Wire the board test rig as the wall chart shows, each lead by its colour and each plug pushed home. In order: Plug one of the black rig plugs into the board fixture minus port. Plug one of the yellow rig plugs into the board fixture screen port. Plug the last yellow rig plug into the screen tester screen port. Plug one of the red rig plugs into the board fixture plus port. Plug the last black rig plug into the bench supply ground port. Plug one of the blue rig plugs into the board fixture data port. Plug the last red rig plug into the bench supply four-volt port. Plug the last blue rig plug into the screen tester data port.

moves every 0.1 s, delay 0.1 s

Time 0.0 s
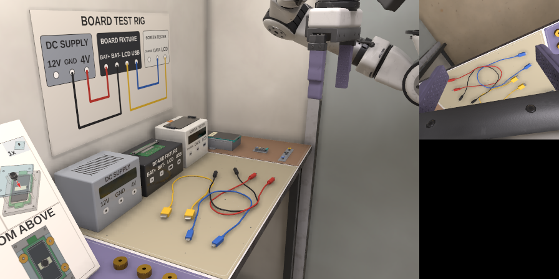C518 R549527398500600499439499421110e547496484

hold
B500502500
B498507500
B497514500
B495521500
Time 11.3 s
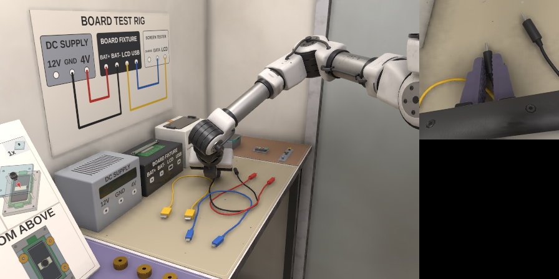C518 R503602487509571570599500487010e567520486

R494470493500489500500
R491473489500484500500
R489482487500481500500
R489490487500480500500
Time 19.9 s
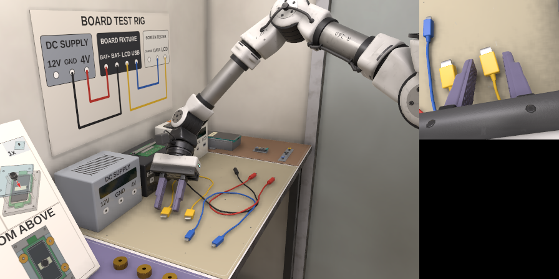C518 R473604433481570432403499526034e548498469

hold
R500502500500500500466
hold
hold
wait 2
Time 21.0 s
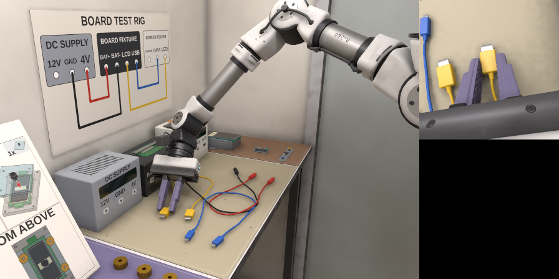C518 R473603433480570432404499527019e549497470

R503471509500512500500
R504475512500516500500
R505482516500519500500
R505489516500520500500e530488510
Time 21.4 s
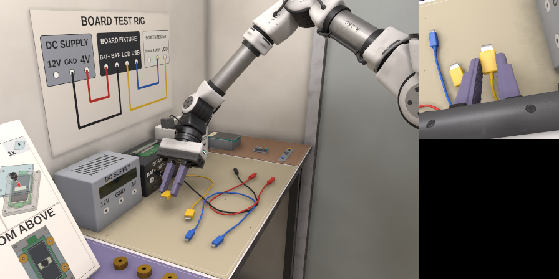C518 R475593438466571438412499547019e558487470

R505495516500520500500e532496515
R505498516500520500500e530499515
R505499516500520500500e527499512
R505500515500520500500
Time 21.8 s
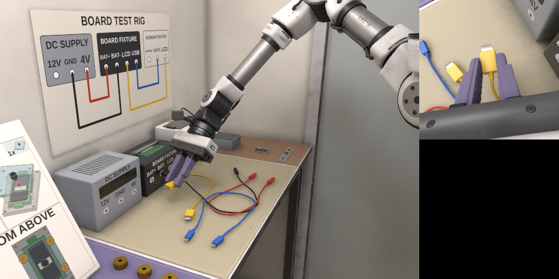C518 R477591445450571450429499570019e570485475

R506500515500520500500
R506499516500520500500
R505499516500520500500
R505499516500520501500
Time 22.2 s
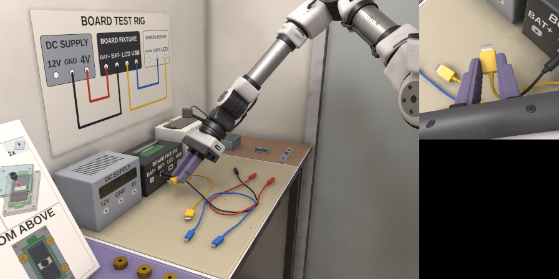C518 R479590451438571466452499588019e579485478

R506500516500520501500
R506500517500520500500e526516514
R505500516500520500500e528525517
R506501515500520500500e532537520
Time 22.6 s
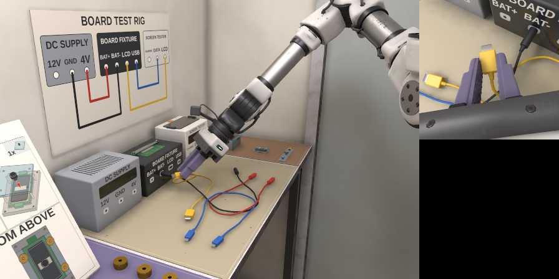C518 R481590458430570485479499598019e590491484

R506500516500520500500e532547520
R506499517500520500500e527546516
R506499517500520500500
R505499516500520500500
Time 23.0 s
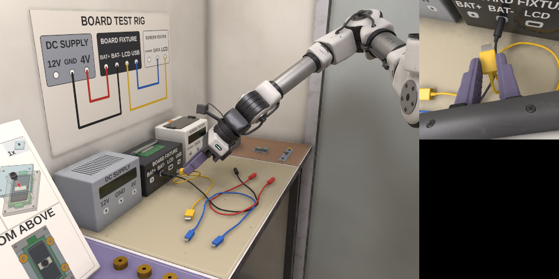C518 R484590465429570505508500600019e601509491

R505500516500520500500
R504502517501520500500e499518504
R499508516501517500500e490519503
R492513514500514500500e485520503
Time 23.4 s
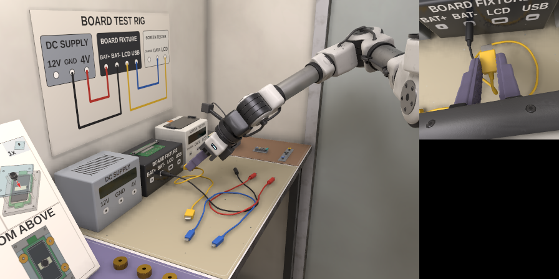C518 R485591472433570525534500594019e601517492

R488513511500508500500e485516502
R488508509500504500500e486509500
R488503506e489503500
R489501505e492501500
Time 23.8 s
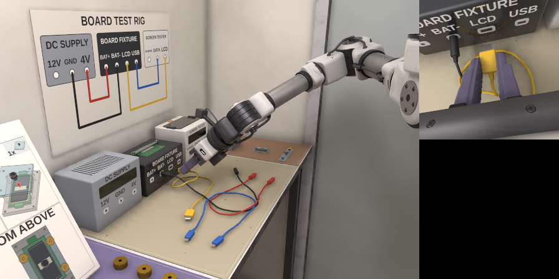C518 R480595476435570530542500591019e595522493

R493500503e493500499
R497500501
hold
hold
R500500502501501501500
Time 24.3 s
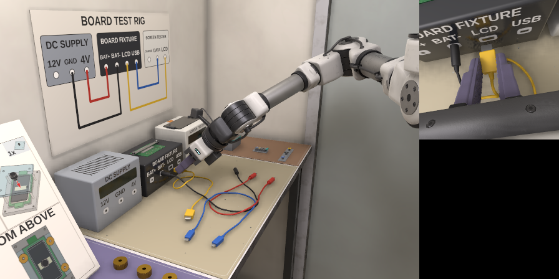C518 R478595476435570530542500591019e594522493

R500499503502502502500
R500499503
hold
hold
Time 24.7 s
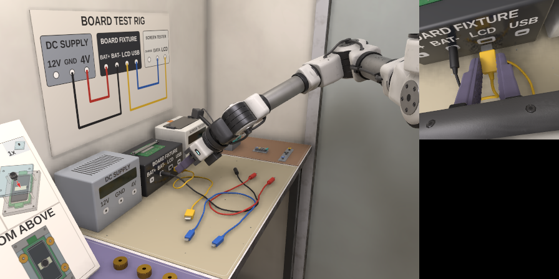C518 R478595477435569532543499590019e594523493

hold
R499500501
R498500501
R495500502
R493500503
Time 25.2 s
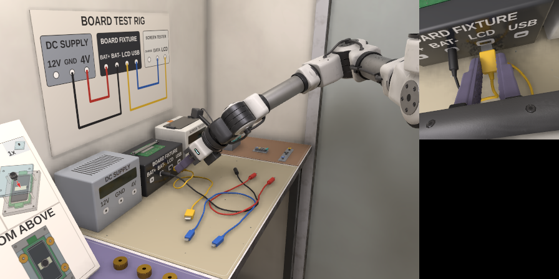C518 R478595478435569532543499590019e594523493

R491500504
R491500504
R489500506
R488500507
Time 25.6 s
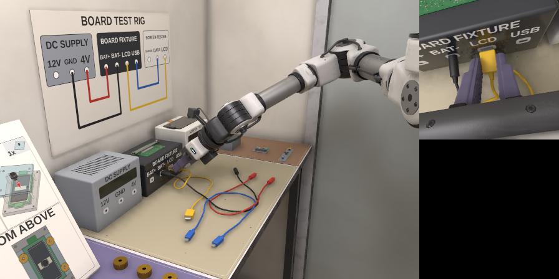C518 R475595479435570532543499590019e591523493

R490500506
R491500505
hold
hold
R496500503
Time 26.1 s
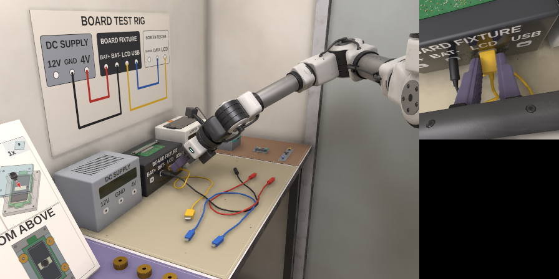C518 R475595479436570531543499590019e591523493

R500500500501500502514e502501500
R501500500
hold
hold
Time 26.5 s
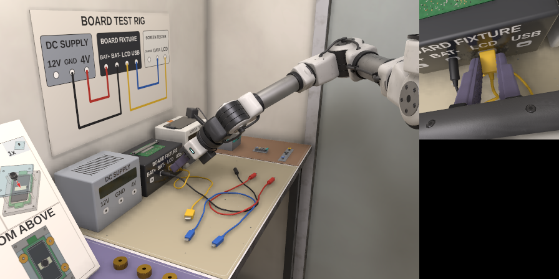C518 R475595479435569532543499590020e591522493

hold
hold
R501498499
R507489496500499500500
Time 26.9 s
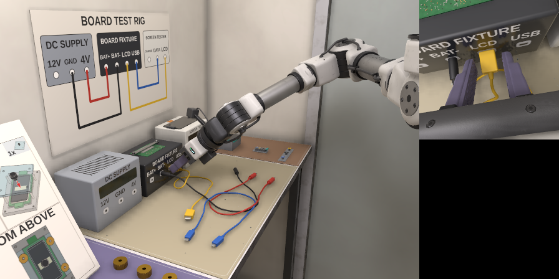C518 R475594479435569532543499590033e592523493

R512480492500497500521
R512482487500490500500
R508491484500484500500e516480498
R504498483500480500500
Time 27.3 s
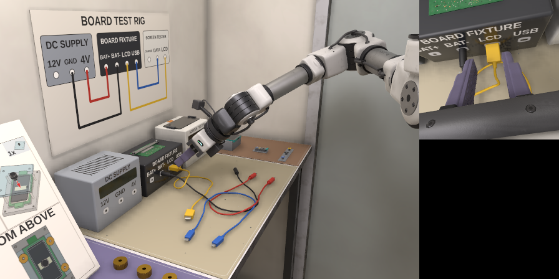C518 R480588474431569523531499595033e598516492

R503500483499480499500
R503501484499480499500
R503500485500480500500
R503501484500480500500
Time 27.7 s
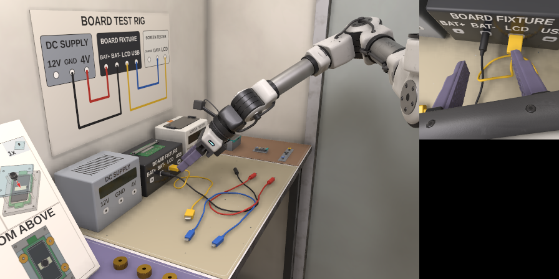C518 R481588467428569503503499600054e600507490

R503501483499480500500
R503500484499480500500
R502499485500481500500
R501498489500485500500e470460477
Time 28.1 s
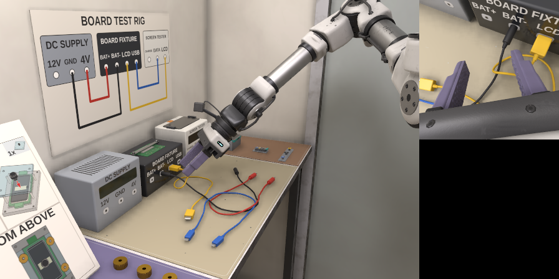C518 R482589460430569482475499597054e591490483

R501499492500489500500e483481487
R503501493500492499500e494495496
R502500494500493499500e497499499
R501500494500492500500e497499499
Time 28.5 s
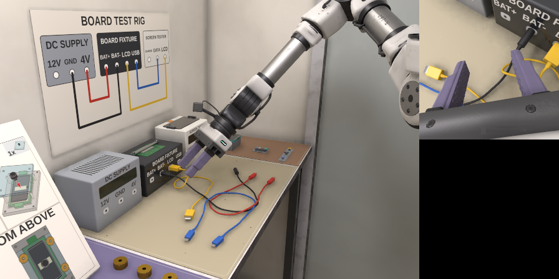C518 R482588457433570473462499593054e587485480

R502501491500489500500e495500499
R503501487500485500500e492500498
R503500485500481500500e490500498
R503500484500480500500e488501498
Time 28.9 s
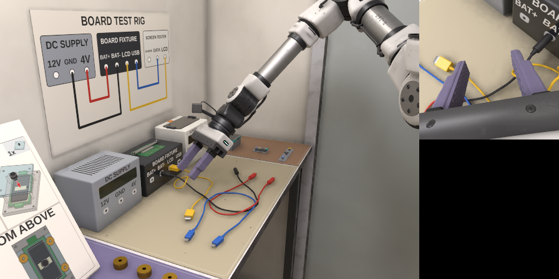C518 R484589453440570460444499583054e584485479

R503500484500480499500e486501498
R503501484500480499500e483501496
R503502484500479500500e480501495
R503503484500480501500e478501493
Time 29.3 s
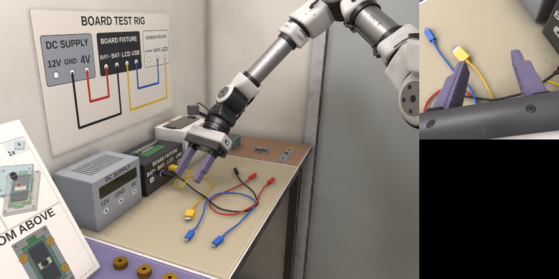C518 R485589446454570445422499563054e577485478

R503504484500480500500e475501492
R503505485500480500500e473501490
R503506485500480500500e472501489
R504506485500480500500e471502487
